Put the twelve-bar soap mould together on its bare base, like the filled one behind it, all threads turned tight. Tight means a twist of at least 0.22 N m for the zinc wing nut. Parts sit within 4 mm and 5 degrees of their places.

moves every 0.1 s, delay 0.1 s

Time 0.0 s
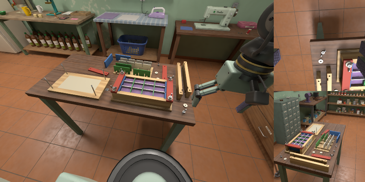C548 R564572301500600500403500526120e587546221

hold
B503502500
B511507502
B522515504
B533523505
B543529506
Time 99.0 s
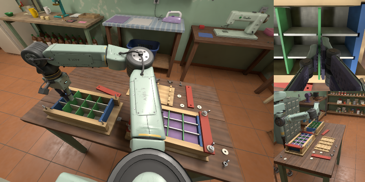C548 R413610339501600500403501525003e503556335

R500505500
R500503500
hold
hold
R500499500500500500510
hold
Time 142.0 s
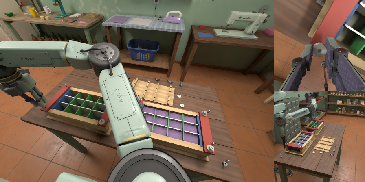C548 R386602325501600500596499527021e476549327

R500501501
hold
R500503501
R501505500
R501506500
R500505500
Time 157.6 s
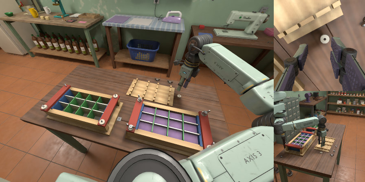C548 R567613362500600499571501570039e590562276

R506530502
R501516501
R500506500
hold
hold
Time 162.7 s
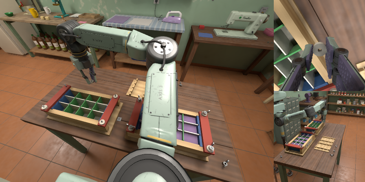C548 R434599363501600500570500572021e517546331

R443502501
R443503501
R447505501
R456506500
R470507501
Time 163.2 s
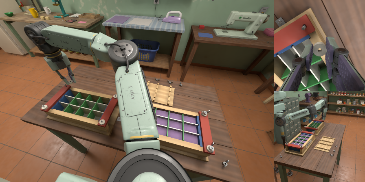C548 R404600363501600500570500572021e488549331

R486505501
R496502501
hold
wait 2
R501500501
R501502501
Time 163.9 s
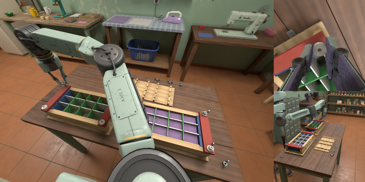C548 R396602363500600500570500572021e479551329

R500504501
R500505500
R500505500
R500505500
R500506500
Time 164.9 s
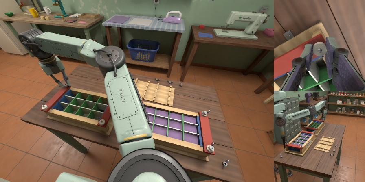C548 R396607363500600500570500572021e480553330

hold
hold
R500500500
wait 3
R500500500500500500515
hold
hold
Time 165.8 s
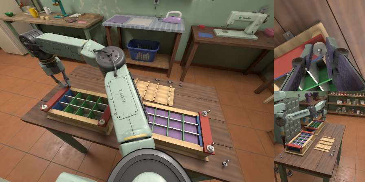C548 R396607363500600500570500572024e480553330

hold
hold
hold
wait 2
R505490501
R512480503500499500500
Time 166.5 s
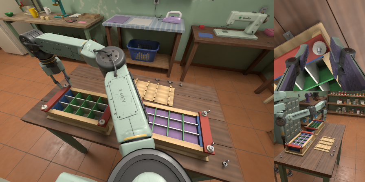C548 R396607363500600500570500572036e480553330

R528477507500498500500
R542483512500496500500
R552489515500495500500
R553495514499495500497
R552498514499495500500
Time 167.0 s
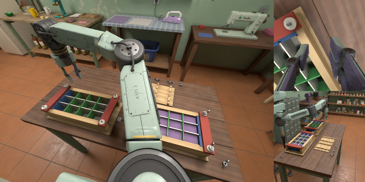C548 R415598368500600501565499576036e495548332

R554499514500495500500
R555500514500495499500
R553500514499495499500
R552500515499496500500
R553500515500495500500
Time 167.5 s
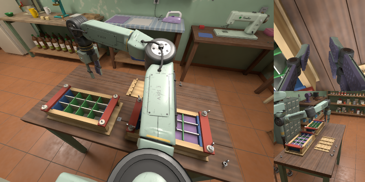C548 R443598376500600500558500581033e519547331

R553500514500495499500
R554500514500495499500
R553500514500495500500
R553500514500495500500
R554500514500495499500
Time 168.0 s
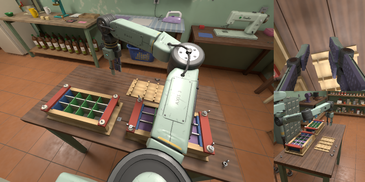C548 R471598383500600500550500586033e539548326

R554500515500496499500
R553500515500496500500
R554500514500495500500
R554501514500495499500
R552502514500495499497
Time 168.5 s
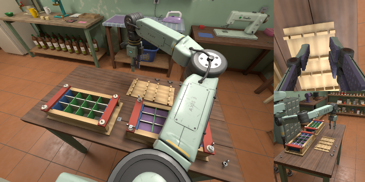C548 R500598391500600500543500590033e552550320

R553506515500495500500
R552510514500495500500
R551516513500496499500
R547522513500496499500
R539532511500496500500
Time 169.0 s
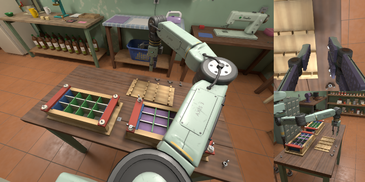C548 R527603399500600500535500594030e560554316

R530538508
R518537505501499499500
R509529502501499499500
R501515501
R500505500
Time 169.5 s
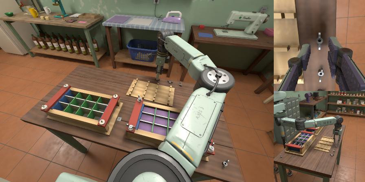C548 R539620402500600500531500595030e564563315

hold
hold
R500511500
R500523500500501500500
R500526500
R499520500
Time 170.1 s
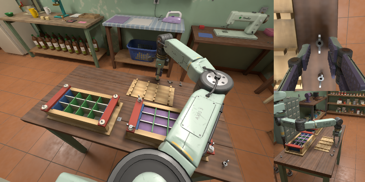C548 R539625402500600500531500595030e564566315

R499511500
R500504500
hold
R500500500500500500476
hold
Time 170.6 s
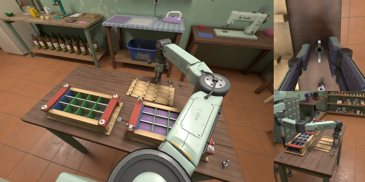C548 R538631402500600500532500595030e565569315

hold
hold
hold
hold
hold
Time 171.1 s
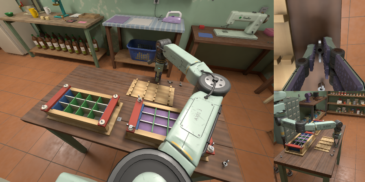C548 R538631402500600500532500595013e565569316

hold
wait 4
R500501500
hold
hold
R499488500
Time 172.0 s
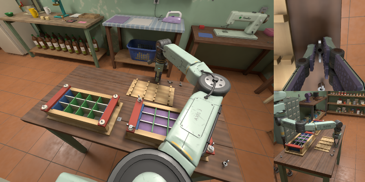C548 R538631402500600500532500595012e565569316

R497474499
R492458498
R484452496
R474453493
R465459490
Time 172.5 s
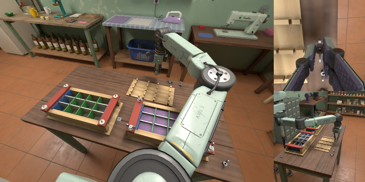C548 R534613401500600500532500595012e563561315

R457467488
R452476487
R448485487500501501500
R446490486
R445495486
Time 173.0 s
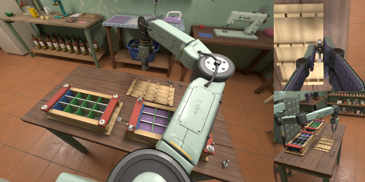C548 R509599394500600501533499595012e557552317

R446498485499501500500
R445500485
R446500486
R446500486
R445500485
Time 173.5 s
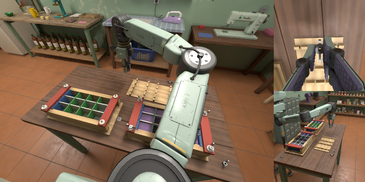C548 R481598386500600500534500594012e546550323

R446500485
R446500486500501501500
R445500486
R445501486
R445501485
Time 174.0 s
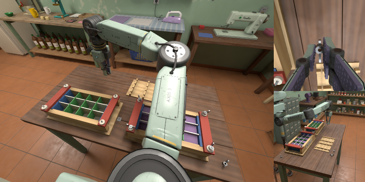C548 R452598378500600500534500594012e530549330

R446500485500501500500
R446500485
R446500486
R445501486
R445502485
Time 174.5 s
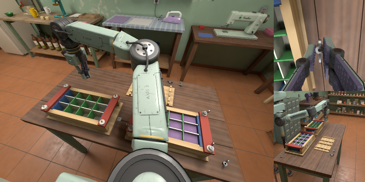C548 R423599370501600499535500594012e507548333

R446503485501501501500
R449504486
R459506489
R471507493
R486504497
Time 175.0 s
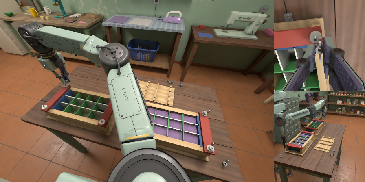C548 R398601363500600500536500593012e483551330

R496501499
R500500500500500500500
hold
R500500500
hold
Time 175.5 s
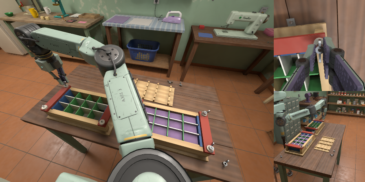C548 R396602363500600500536500593012e479552329

hold
R500500499500500499500
R500502499
R500504500
R500506500
R500506500
R500505500
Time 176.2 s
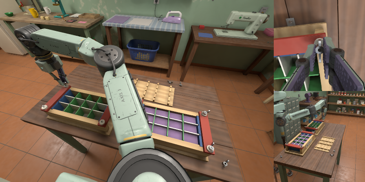C548 R396603363501600500536499593012e479552330

R501505500
hold
R500502500
hold
hold
R500502500500523500500
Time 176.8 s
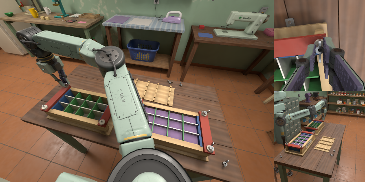C548 R396605363501600500536499593012e479553330

R500502500500546500500
R499502500500556500500
R499502500500556500500
R499502501499557500500
R499502501499553500532
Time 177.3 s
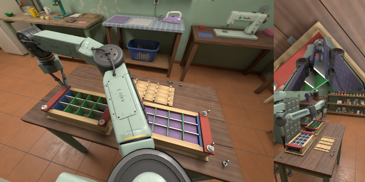C548 R396605363501600500589499546012e479551329

R499502501500536500500
R500502500
hold
R500500500500500500500
hold
